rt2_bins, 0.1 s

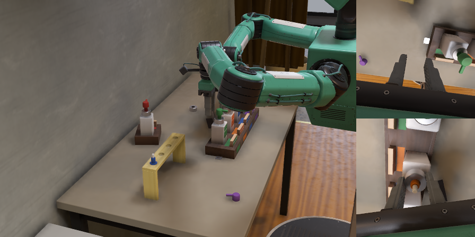R 449 85 139, 0 -1 -100, 93 36 0, 34. L 436 295 215, 0 0 -100, 6 -100 0, 30. Base. Camera -105 1645 867, 40 -81 -43, -90 -43 -3

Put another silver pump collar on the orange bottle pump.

0 128 128 128 128 128 128 143 128 128 128 128 128 128 185 128 128 128
